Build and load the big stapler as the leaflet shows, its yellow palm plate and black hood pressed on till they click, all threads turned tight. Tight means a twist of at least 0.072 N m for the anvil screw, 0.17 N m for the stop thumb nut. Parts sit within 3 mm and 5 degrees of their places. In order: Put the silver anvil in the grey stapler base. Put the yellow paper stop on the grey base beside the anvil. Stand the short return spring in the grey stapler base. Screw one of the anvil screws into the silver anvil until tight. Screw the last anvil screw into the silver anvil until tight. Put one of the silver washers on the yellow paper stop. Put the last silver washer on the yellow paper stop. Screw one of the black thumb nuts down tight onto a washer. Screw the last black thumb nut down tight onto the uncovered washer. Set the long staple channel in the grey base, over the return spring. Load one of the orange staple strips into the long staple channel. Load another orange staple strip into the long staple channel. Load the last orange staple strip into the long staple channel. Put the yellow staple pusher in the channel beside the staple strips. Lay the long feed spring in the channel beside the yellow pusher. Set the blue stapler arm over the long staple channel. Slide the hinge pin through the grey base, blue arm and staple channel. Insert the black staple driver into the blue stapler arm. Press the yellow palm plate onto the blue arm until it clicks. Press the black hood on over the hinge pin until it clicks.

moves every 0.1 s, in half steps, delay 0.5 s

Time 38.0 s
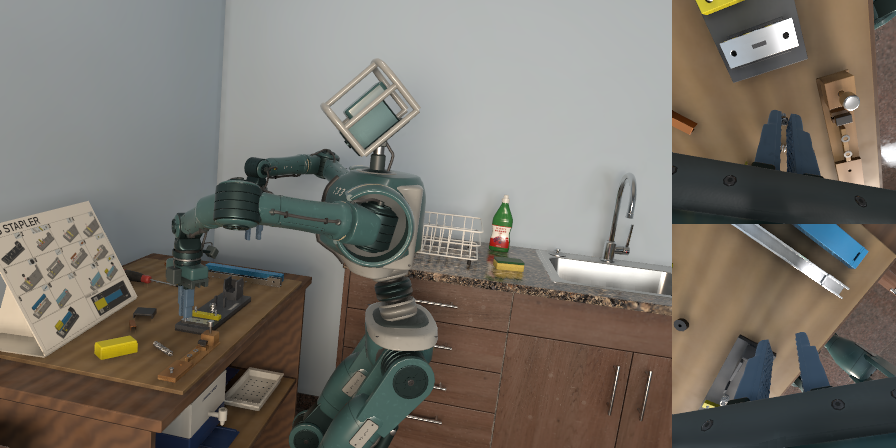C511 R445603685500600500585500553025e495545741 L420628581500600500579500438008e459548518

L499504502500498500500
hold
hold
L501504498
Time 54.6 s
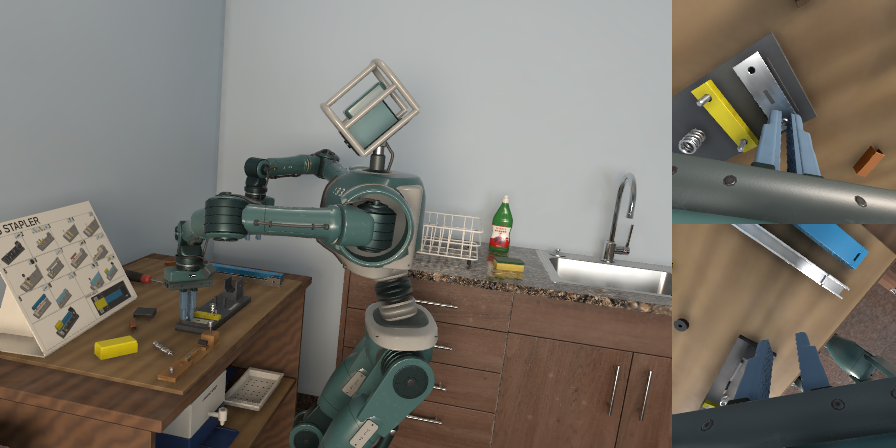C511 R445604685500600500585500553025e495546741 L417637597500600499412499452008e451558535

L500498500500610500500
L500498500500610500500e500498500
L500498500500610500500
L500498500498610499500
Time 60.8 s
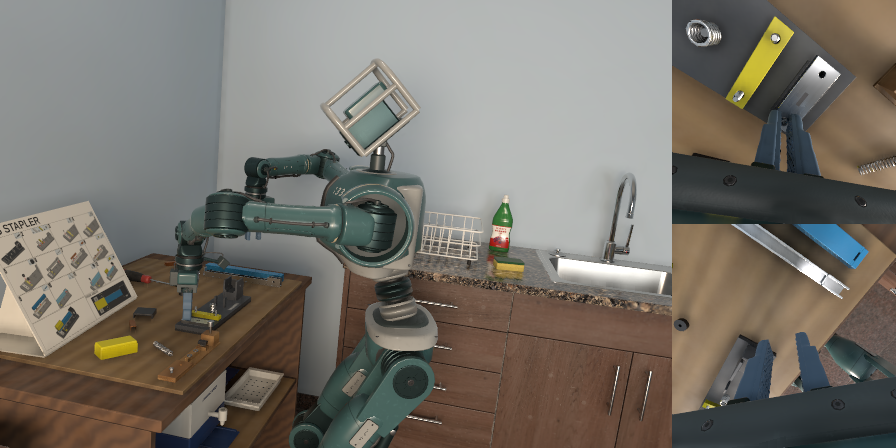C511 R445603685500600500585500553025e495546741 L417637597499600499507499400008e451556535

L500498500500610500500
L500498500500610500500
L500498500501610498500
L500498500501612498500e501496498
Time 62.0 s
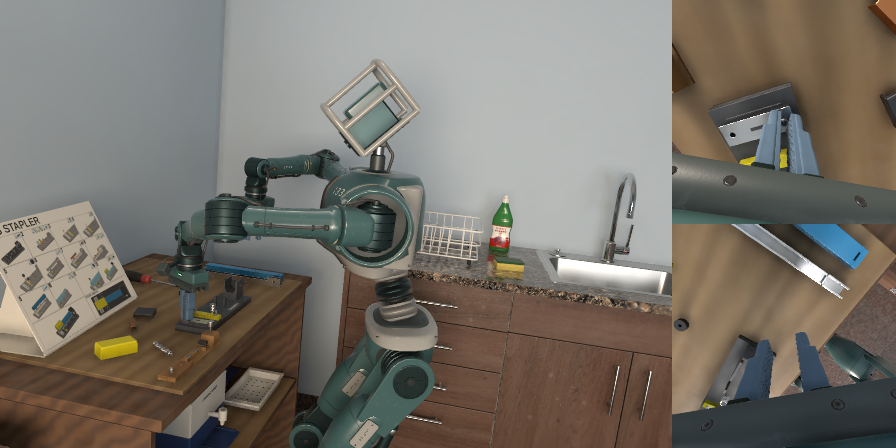C511 R445603685501600500585500553025e495546741 L417637597500600499435500576008e451559535

L500498500500612500500
L500498500500602500500
L500498500498564499500
L500498500500524500510
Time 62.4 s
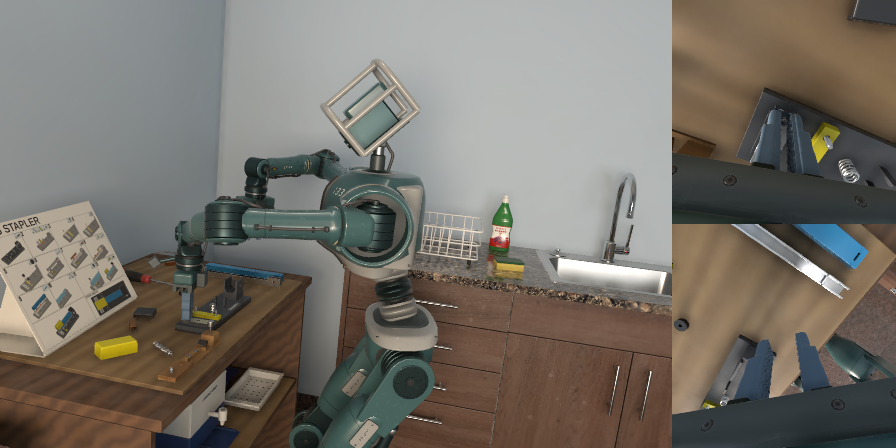C511 R445603685500600500585500553025e495546741 L417637597499600499512501599008e451560534

L500498500500504500508
hold
hold
hold
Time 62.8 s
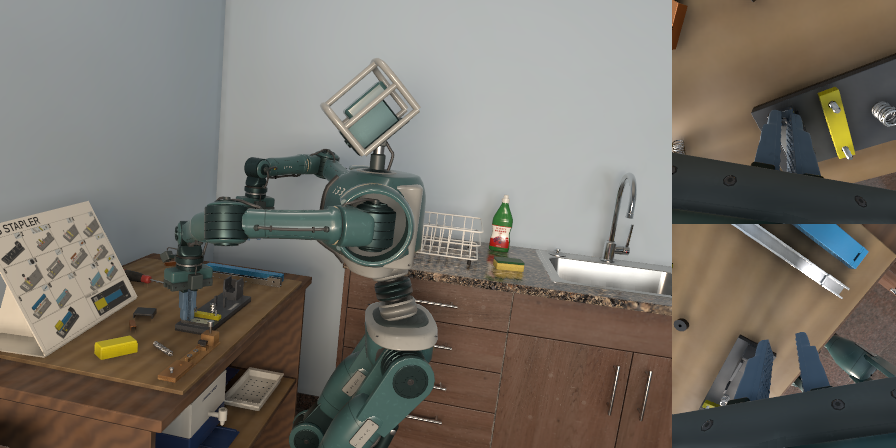C511 R445603685500600500585500553025e495545741 L417637597500600499578501563008e451560534

hold
L501500498500454500500
L500500500500406500500e497494500
L500500500500390500500
L502500501500390500500
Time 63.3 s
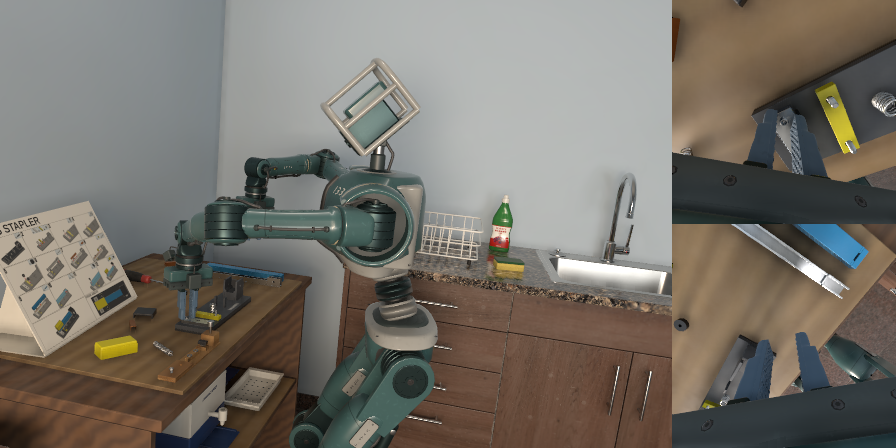C511 R445603685500600500585500553025e495545741 L417637597500600499580501559016e451560534

L500500500500390500500
L500500500500388500500
L500500500500388500500e500492503
L500500500499390502500
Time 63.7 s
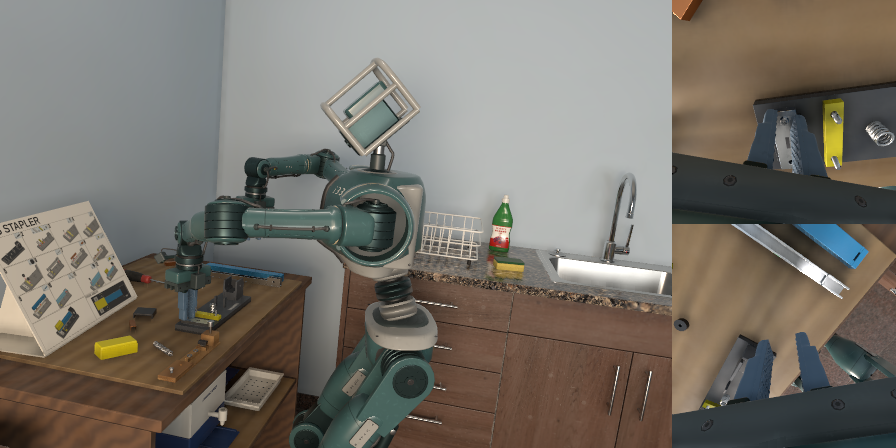C511 R445603685500600500585500553025e495545741 L417637597500600499547501588016e451560534

L500500500499390502500
L500500500500390500500
L500500500500388500500
L500500500500388500500
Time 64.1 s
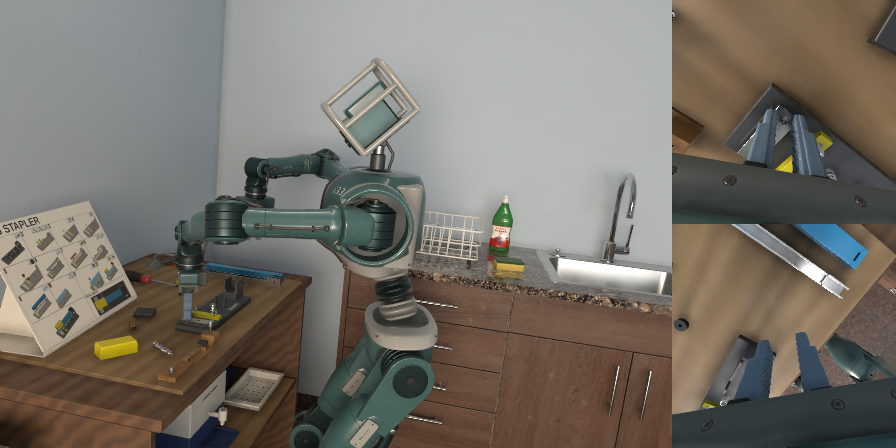C511 R445603685500600500585500553025e495545741 L417637597500600499465501594016e451560534

L500500500500390500500
L500500500500390500500e499492504
Re502502501 L500500500500388500500
L500498500499396502484
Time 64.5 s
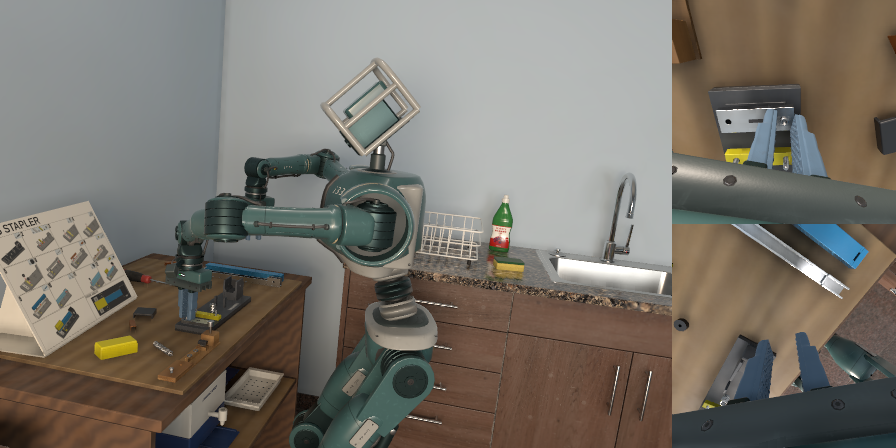C511 R445603685500600500585500553025e495545741 L417637597500600499407500537016e451558535

L500498500500436500500
L501502498500478500500
hold
hold
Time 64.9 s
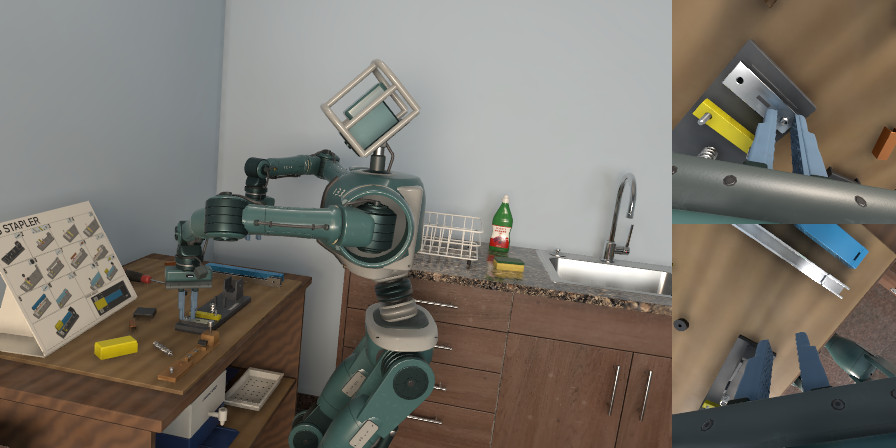C511 R445604685501600500585500553025e495546741 L417637597500600499410500456016e451558535

hold
L500502500500546500500
L500502500500594500500
L501502498500610500500
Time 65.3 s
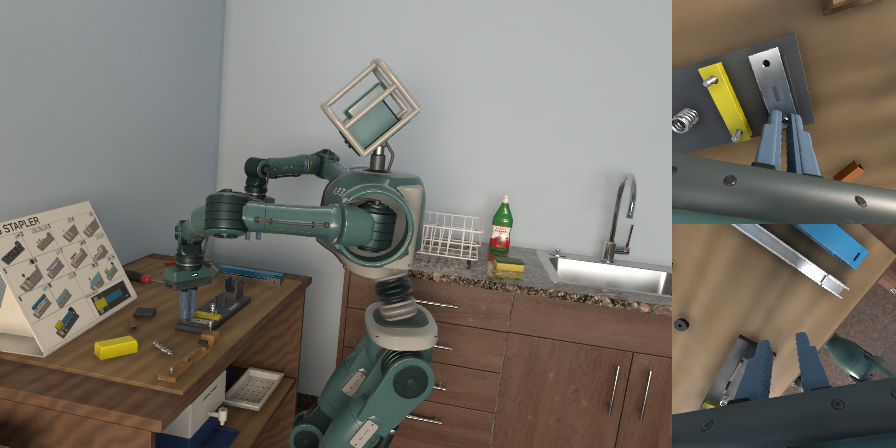C511 R445603685500600500585500553025e495545741 L417637597499600499434499425008e451556535

L501502498500610500500
L501502498498610499500
L500502500498612499500
L500502500500612497500
L500502500501612498500
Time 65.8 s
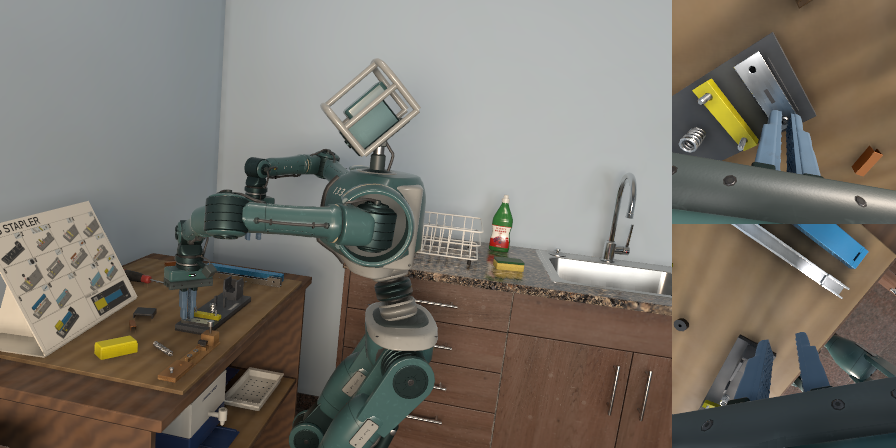C511 R445603685500600500585500553025e495545741 L417637597499600499413499451008e451557535

L500502500500612500500e501498498
L500502500500610500500
L500502500500610500500
L500502500501610498500
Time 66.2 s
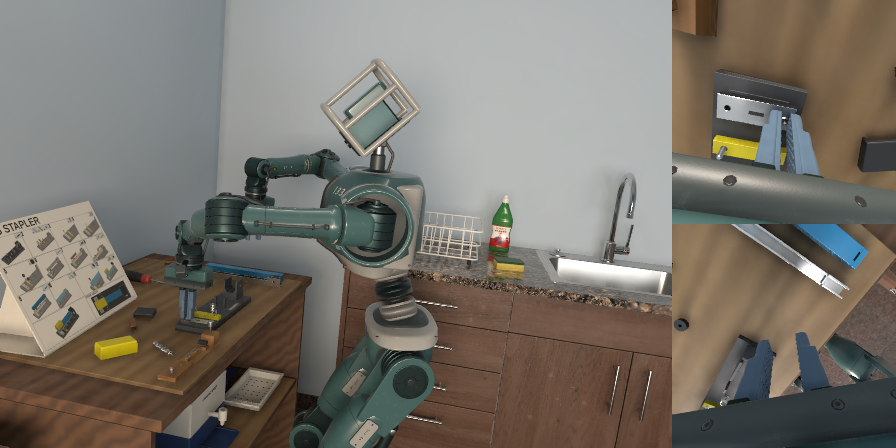C511 R445603685500600500585500553025e495545741 L417637597499600499405500532008e451558535

L500502500500610500500
L500502500500612500500
L500502500500612500500e499498504
L500500500500604500500
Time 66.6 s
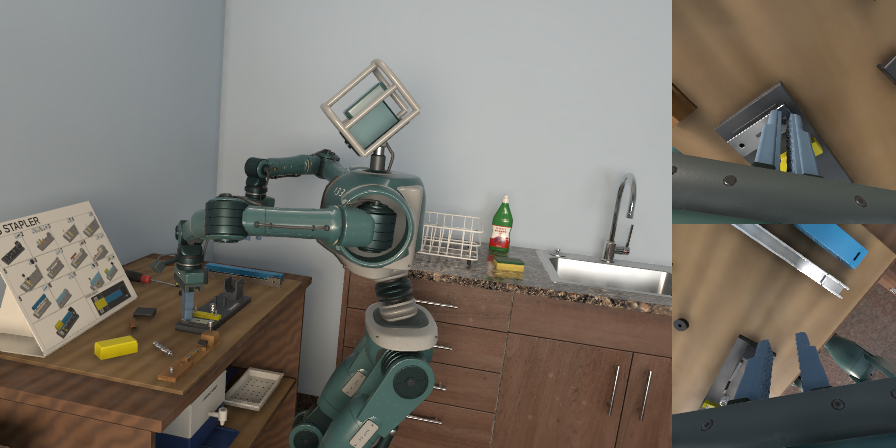C511 R445603685500600500585500553025e495546741 L417637597499600499460501592008e451559534

L500500500500566500500
L500500500500522500510
L500500500500504500508
hold
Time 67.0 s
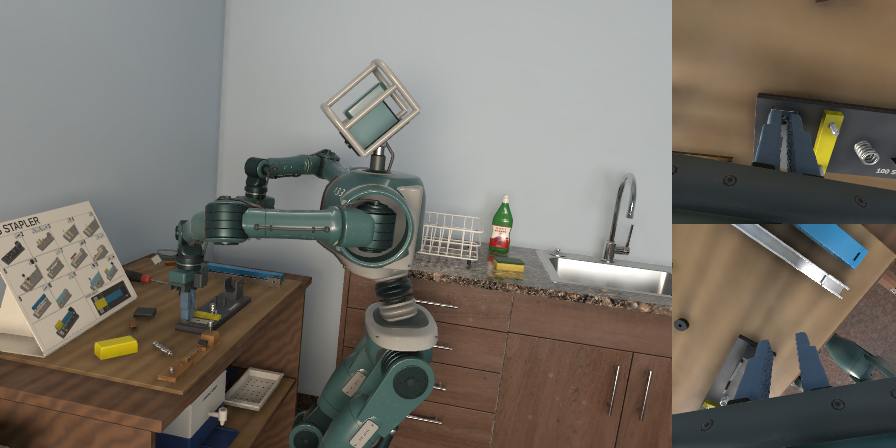C511 R445603685500600500585500553025e495546741 L417637597499600499542501591008e451560534

hold
L499500502
hold
hold
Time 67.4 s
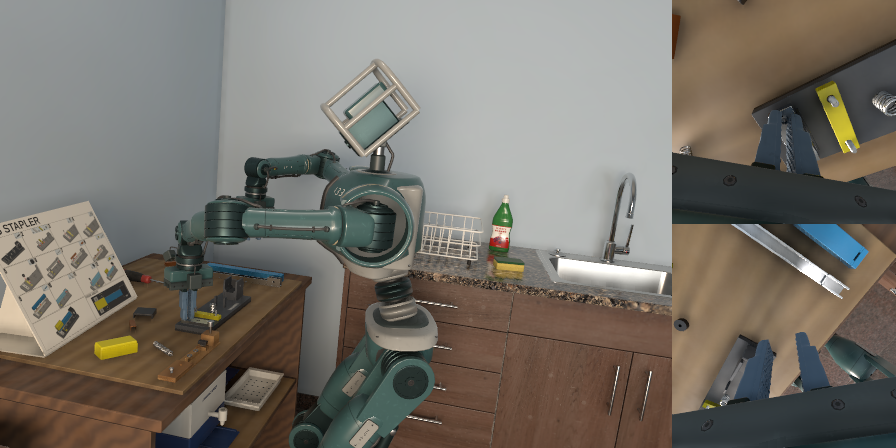C511 R445603685500600500585500553025e495546741 L417637597499600499580501560010e451560534

hold
L500500500500456500500
L500500500500412500500
L500500500500396500500
L500500500500404500485
L500500500500440500500
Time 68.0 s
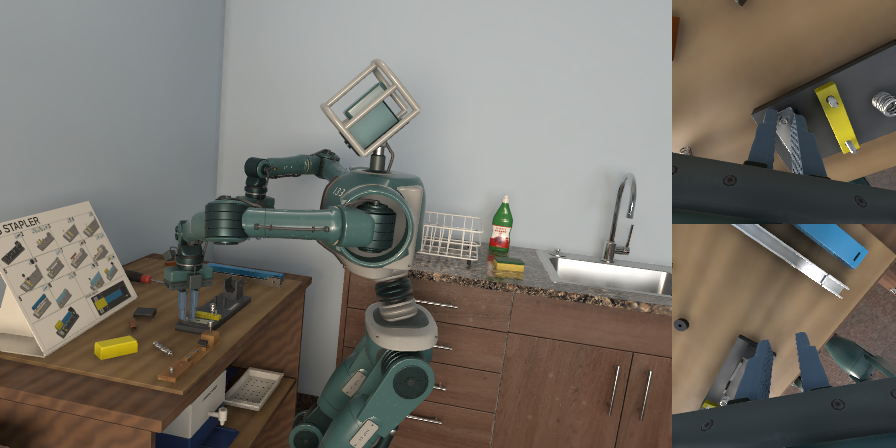C511 R445603685500600500585500553025e495546741 L417637597499600499580501560016e451560534

L500500500500480500500
hold
L500500500500500500500
hold
